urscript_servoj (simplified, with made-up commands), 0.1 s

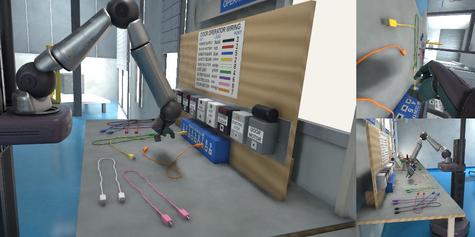R joints 16 50 7 101 68 60 150, 540 103 85, 61 46 -65, -61 79 -1, 16, tips 16 25 124, 15 69 126, 7 43 74, -10 40 66, -22 39 60. Torso joints 719. Base. Camera 227 -926 392, 32 92 -21, 95 -31 6
servoj([0.2721, 0.8784, 0.1202, 1.7679, 1.1834, 1.0464, 2.6265])
rq_move(213)
set_thumb([0.016, 0.025, 0.124])
set_index([0.015, 0.069, 0.126])
set_middle([0.007, 0.043, 0.074])
set_ring([-0.010, 0.040, 0.066])
set_little([-0.022, 0.039, 0.060])
set_torso([0.719])
set_base([0.000, 0.000, 0.0000])

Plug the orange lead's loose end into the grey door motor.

servoj([0.2545, 0.8849, 0.1056, 1.7756, 0.9760, 1.1923, 2.5509])
set_thumb([0.015, 0.025, 0.124])
set_index([0.014, 0.068, 0.125])
set_middle([0.007, 0.043, 0.073])
set_little([-0.021, 0.039, 0.059])
